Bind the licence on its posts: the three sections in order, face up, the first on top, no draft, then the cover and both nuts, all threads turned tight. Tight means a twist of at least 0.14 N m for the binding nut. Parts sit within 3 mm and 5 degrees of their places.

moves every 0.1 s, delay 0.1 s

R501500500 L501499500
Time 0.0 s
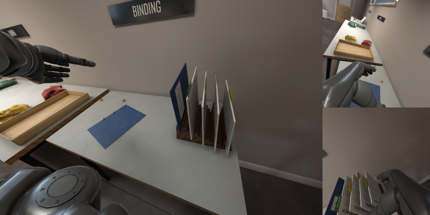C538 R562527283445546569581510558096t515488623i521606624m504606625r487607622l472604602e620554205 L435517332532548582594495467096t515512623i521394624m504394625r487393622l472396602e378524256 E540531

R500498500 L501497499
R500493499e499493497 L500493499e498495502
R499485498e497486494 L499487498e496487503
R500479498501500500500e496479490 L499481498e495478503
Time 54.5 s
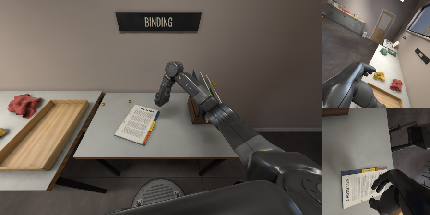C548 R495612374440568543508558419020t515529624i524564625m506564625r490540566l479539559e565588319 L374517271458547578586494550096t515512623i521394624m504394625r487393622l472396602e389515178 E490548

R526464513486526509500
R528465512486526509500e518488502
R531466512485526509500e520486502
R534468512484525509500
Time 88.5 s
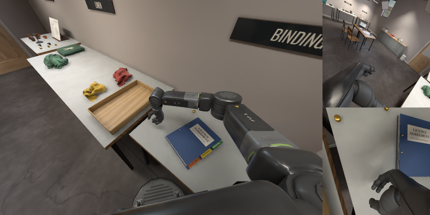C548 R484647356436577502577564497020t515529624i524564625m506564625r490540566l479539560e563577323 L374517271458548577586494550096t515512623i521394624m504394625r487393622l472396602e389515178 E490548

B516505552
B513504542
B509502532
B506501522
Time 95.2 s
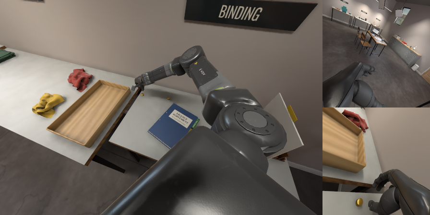C553 R460649412500599515440488579031t515524624i524570625m506570625r490540566l479539560e532560354 L371516202424547545549494587096t515512623i521394624m504394625r487393622l472396602e431514130 E459553

R500508500485512501500e489510498
R499505499490507500500
R499501499496503500500
R500501499
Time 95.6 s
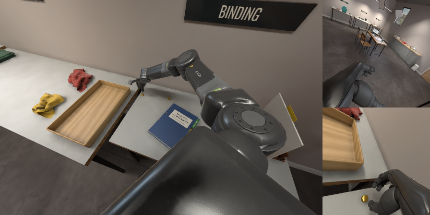C553 R460651411500600500450500586031t515524624i524570625m506570625r490540566l479539560e529563353 L371516202424548545548494587096t515512623i521394624m504394625r487393622l472396602e431514130 E459553

hold
hold
hold
R500501501
R500507501
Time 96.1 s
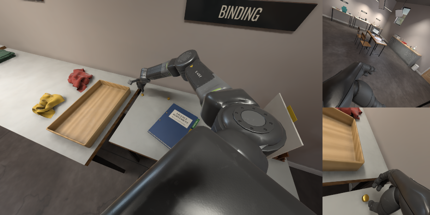C553 R460651411500600500450500587031t515524624i524570625m506570625r490540566l479539560e529563353 L371516202424547545549494587096t515512623i521394624m504394625r487393622l472396602e431514130 E459553

R500515500
R500521499
R500522500
R500519501
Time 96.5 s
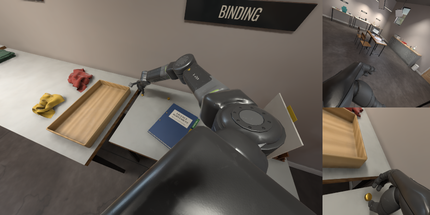C553 R460659411500600500450500587031t515524624i524570625m506570625r490540566l479539560e526568352 L371516202424547545549494587096t515512623i521394624m504394625r487393622l472396602e431514130 E459553

R500515500
R500512500
R501511500
R500507500
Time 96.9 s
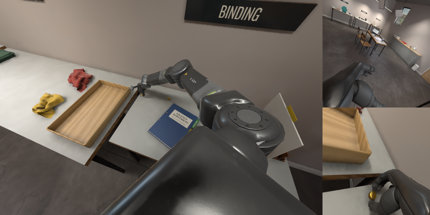C553 R460664411500600500450500587031t515524624i524570625m506570625r490540566l479539560e524573350 L371516202424547545549494587096t515512623i521394624m504394625r487393622l472396602e431514130 E459553

R500503500
hold
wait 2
Rt500506500i500494500m500495500
Rt500510500i500489500m500490500
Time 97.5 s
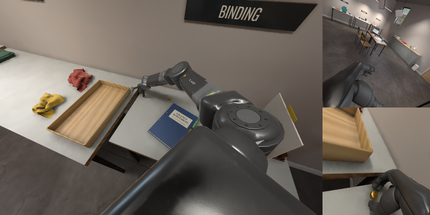C553 R460665411500600500450500587029t515525624i524569626m506569625r490540566l479539560e523573350 L371516202424547545549494587096t515512623i521394624m504394625r487393622l472396602e431514130 E459553

Rt500505499i499497499m500498499r500500499l500500499
Rt500501500i500498500m500499500r499500500l501500500
Ri500499500m500499500
Rt500505499i500495500m500495500r500500499l500500499
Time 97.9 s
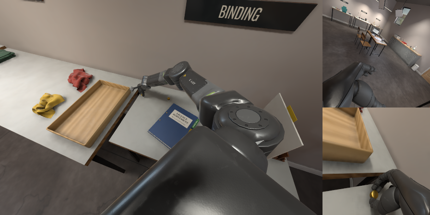C553 R460665411500600500450500587019t515530624i524563626m506565625r490540566l479539559e524573350 L371516202424547545549494587096t515512623i521394624m504394625r487393622l472396602e431514130 E459553

Rt501511497i499492498m500493498r500500497l500500497
Rt501514496i499493498m500493497
Rr500500497l501501497
Rt501513496i499494498r500500497l501501497
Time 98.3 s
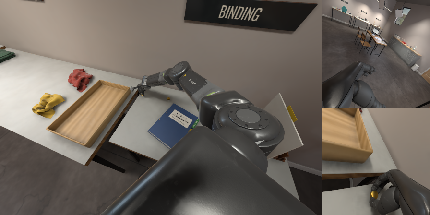C553 R460665411500600500450500587015t515531624i524560625m507562625r490540563l479539557e524573350 L371516202424547545549494587096t515512623i521394624m504394625r487393622l472396602e431514130 E459553

Rm499494498
Rr500500497l500500498
Rr500501497l500500498
R500498500
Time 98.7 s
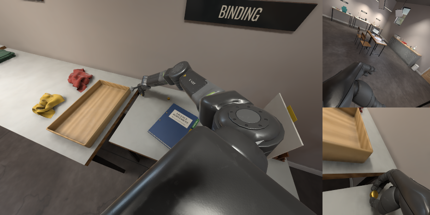C553 R460665411500600500450500587014t515532624i524560625m506562625r490540559l479540554e524573350 L371516202424547545549494587096t515512623i521394624m504394625r487393622l472396602e431514130 E459553

R500489500r500501497l500501498
R500480500
R501475500500496500500e511480507
R502478498500491500500r500501499l500501499
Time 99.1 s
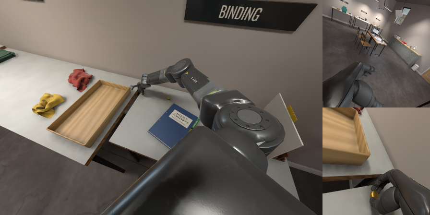C553 R460659411500600500449500586014t515532624i524560625m506562625r490541557l478541552e526569351 L371516202424547545549494587096t515512623i521394624m504394625r487393622l472396602e431514130 E459553

R507483495500485500500
R510489492499481501500
R513493490499479501500
R514496488500479500500
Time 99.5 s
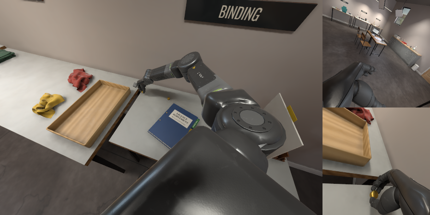C553 R463654408499600500430500572014t515532624i524560625m506562625r490542556l478542551e535565353 L371516202424547545549494587096t515512623i521394624m504394625r487393622l472396602e431514130 E459553

R517498486500479500500
R518498485500478500500
R519498484500478500500
R519497483500478500500
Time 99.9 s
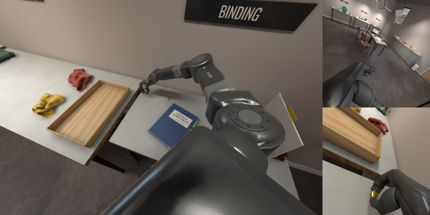C553 R469653403499600500413500549014t515532624i524560625m506562625r490542556l478542551e546567352 L371516202424547545549494587096t515512623i521394624m504394625r487393622l472396602e431514130 E459553

R521498482500479500500
R521498481500478500500
R522498479500478500500
R522497479500478500500
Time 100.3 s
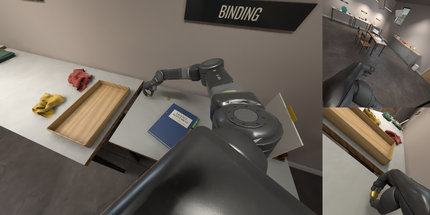C553 R478652395499600500403499522014t515532624i524560625m506562625r490542556l478542551e556570350 L371516202424547545549494587096t515512623i521394624m504394625r487393622l472396602e431514130 E459553

R523497478500479500500e521499495
R523497478500479500500
R524496477500479500500
R524496476500478500500
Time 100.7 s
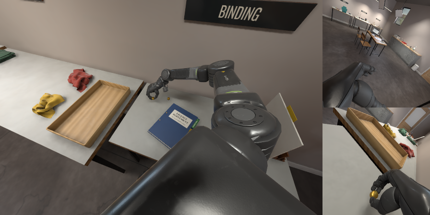C553 R487651386499600500400499494014t515532624i524560625m506562625r490542556l478542551e565570348 L371516202424547545549494587096t515512623i521394624m504394625r487393622l472396602e431514130 E459553

R524496475500479500500
R525496475499479499500
R525495475499479499500
R525495474499478499500
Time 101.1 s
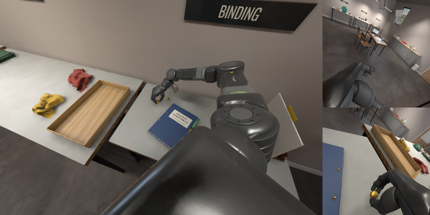C553 R497650377500600500406500466014t515532624i524560625m506562625r490542556l478542551e572568345 L371516202424547545549494587096t515512623i521394624m504394625r487393622l472396602e431514130 E459553

R524496474500479500500e515491495
R523497475500479500500
R520500478500481499500
R516505481499482499500t500512497i499493498m500493497r499501499
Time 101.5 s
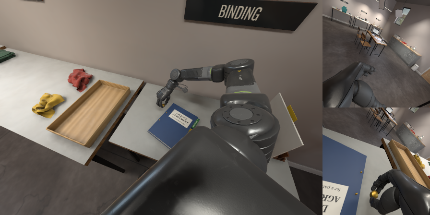C553 R506648367499600501419500441014t515532624i524560625m506562625r490542556l478542551e578565343 L371515202424547545548494587096t515512623i521394624m504394625r487393622l472396602e431514130 E459553

R510508488499486499500
R505510494499490499500
R501506499500495500500
hold
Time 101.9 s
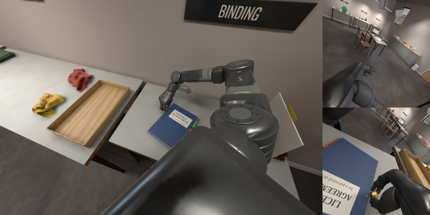C553 R509652363500600500429500430014t514532624i524559625m506562625r490543556l478542551e577567343 L371515202424547545548494587096t515512623i521394624m504394625r487393622l472396602e431514130 E459553

hold
hold
R499500500
hold
R498501500
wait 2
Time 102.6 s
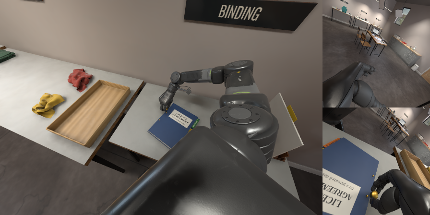C553 R509652363500600500429500429014t514532624i524559625m506562625r490543556l478542551e577567343 L371515202424547545549494587096t515512623i521394624m504394625r487393622l472396602e431514130 E459553

hold
R499500500t502513496i498494498
R500502500
R500504499
R501505499500500499500
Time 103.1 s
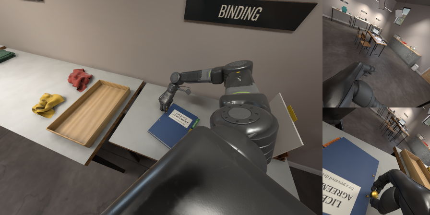C553 R509653363500600500429500430014t514532624i523560625m506562625r490543556l478542551e577567343 L371515202424547545549494587096t515512623i521394624m504394625r487393622l472396602e431514130 E459553

R501505499
R502505500
R501505500
R501505500
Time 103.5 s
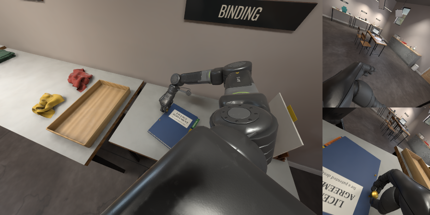C553 R510655363501600500429500429014t514532624i523560625m506562625r490543556l478542551e576568343 L371515202424547545549494587096t515512623i521394624m504394625r487393622l472396602e431514130 E459553

R500505500
R500504500
R499504500
R499503501
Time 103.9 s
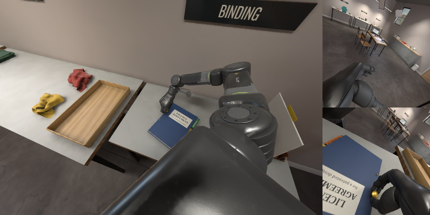C553 R510657362501600500429500429014t514532624i523560625m506562625r490543556l478542551e576569343 L371515202424547545549494587096t515512623i521394624m504394625r487393622l472396602e431514130 E459553

R499503501
R499503501
R499504500
R499504500
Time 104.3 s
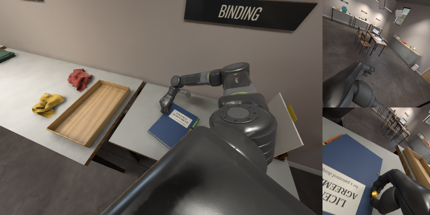C553 R510659362501600500429500430014t514532624i523560625m506562625r490543556l478542551e575569343 L371515202424547545549494587096t515512623i521394624m504394625r487393622l472396602e431514130 E459553

R499503500
R499500501
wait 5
R499500500500501500500
R499500500500508500500
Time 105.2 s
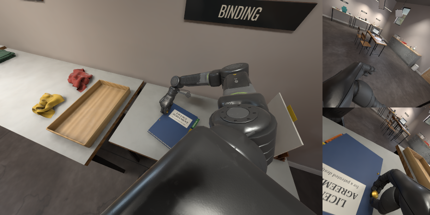C553 R510659363501600500429501430014t515532624i523560625m506562625r490543556l478542551e575570343 L371515202424547545549494587096t515512623i521394624m504394625r487393622l472396602e431514130 E459553

R500500500500516500500
R500500500500524500500
R500500500500529500500
R499500500500532500500
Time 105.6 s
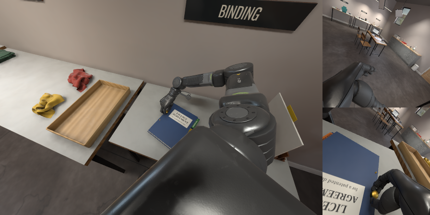C553 R510659362501600500415501448014t514532624i523560625m506562625r490543556l478542551e581567341 L371515202424547545549494587096t515512623i521394624m504394625r487393622l472396602e431514130 E459553

R499500500500532500500
R500500500500531500500
R500500500500529500500
R500500500500519501500
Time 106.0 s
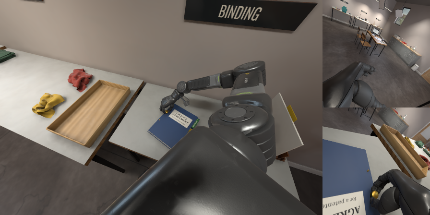C553 R510659362501600500401501488014t514532624i523560625m506562625r490543556l478542551e587564338 L371515202424547545548494587096t515512623i521394624m504394625r487393622l472396602e431514130 E459553

Rt503512497m500493498
R500500500500502500500
hold
hold
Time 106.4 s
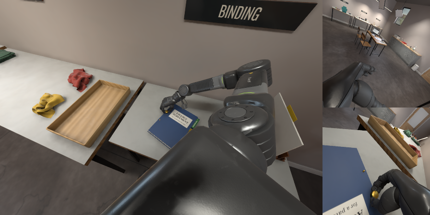C553 R510659362500600500400500501014t514532624i523560625m506563625r490543556l478542551e588563337 L371515202424547545549494587096t515512623i521394624m504394625r487393622l472396602e431514130 E459553

Rt502508498i499495499m500495498
R499498500t501504499i500498499m500497499
R499494500t499500500i500499500m500499500
R500487500t500499500i500501500m500501500
R499479501t500498500i500502500m500501500
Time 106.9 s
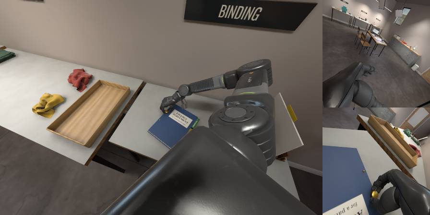C553 R510658362500600500400500500016t514531624i524561625m506564626r490543556l478542551e589562336 L371515202424547545549494587096t515512623i521394624m504394625r487393622l472396602e431514130 E459553

R500479508t500497500i500503500m500502500
R501486521t500493500i500509500m500506500r500498504l500498504
R504495535r500499504l500499503
R505501546500499500500r500498507l501498506
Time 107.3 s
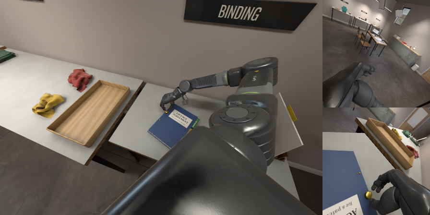C553 R511651369500600500400500501027t514526624i524568625m506569626r490541559l478540553e589561337 L371515202424547545548494587096t515512623i521394624m504394625r487393622l472396602e431514130 E459553

R506501551t501498500l501500503e482509512
R506499554r500500504l500500503e478509514
R506495551r500500502l500500502
R505494546r500500502
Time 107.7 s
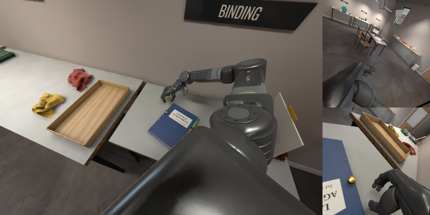C553 R513651386500600500400500500031t515524624i524570625m506570626r490541563l478540557e581564341 L371515202424547545549494587096t515512623i521394624m504394625r487393622l472396602e431514130 E459553

R504496537
R502501526r500500502l501500501
R501504515
R500502507
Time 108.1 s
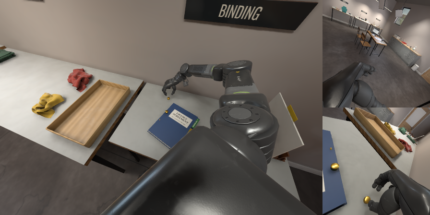C553 R515650399500600500400500499031t515524624i524570625m506570626r490540566l478540559e574568344 L372515202424547545549494587096t515512623i521394624m504394625r487393622l472396602e431514130 E459553

Rl500499501
hold
hold
R499500500
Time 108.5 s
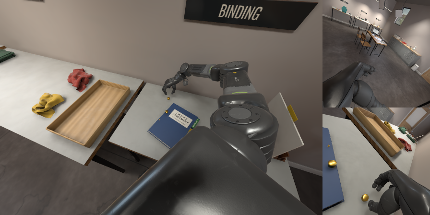C553 R515650400500600500400500500031t515524624i524570625m506570626r490540566l478539560e573568345 L371515202424547545549494587096t515512623i521394624m504394625r487393622l472396602e431514130 E459553

hold
R499504500
R499511499
R499518499499500500500
R499522499
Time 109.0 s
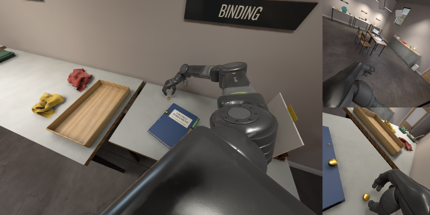C553 R515654400500600500400500500031t515524624i524570625m506570626r490540566l478539560e572570345 L371515202424547545549494587096t515512623i521394624m504394625r487393622l472396602e431514130 E459553

R500521499
R499518499
R499515500
R499513500
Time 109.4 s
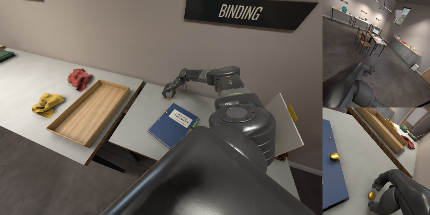C553 R515662400500600499400500500031t515524624i524570625m506570626r490540566l478539560e569575345 L371515202424547545549494587096t515512623i521394624m504394625r487393622l472396602e431514130 E459553

R499509500
hold
hold
hold
